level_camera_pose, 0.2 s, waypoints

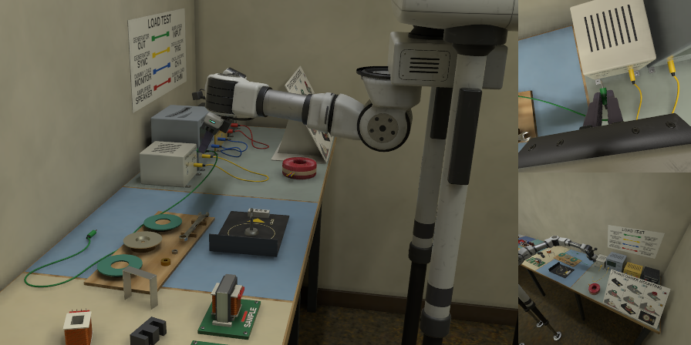R -160 520 1733, -40 91 8, 18 -1 98, 10. Base. Camera 640, 0 33 95, 100 -1 0
R460630683460591508518499598010 B500500500

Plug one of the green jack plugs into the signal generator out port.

R459635683460591508518499598000
